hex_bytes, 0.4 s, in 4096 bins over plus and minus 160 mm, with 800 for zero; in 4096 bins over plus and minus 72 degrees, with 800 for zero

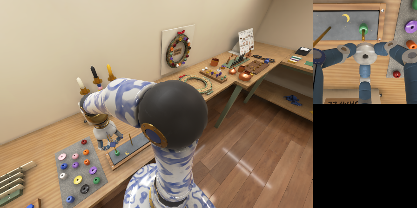R -215 529 291, -1 100 0, -99 -1 -12, 28, tips 0 -22 145, 20 11 145, -18 10 145. Base. Camera 683, 0 69 72, 100 0 0

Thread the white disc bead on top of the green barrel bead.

7F67EF85D800800800E828008008008027F17FF800800800800800800
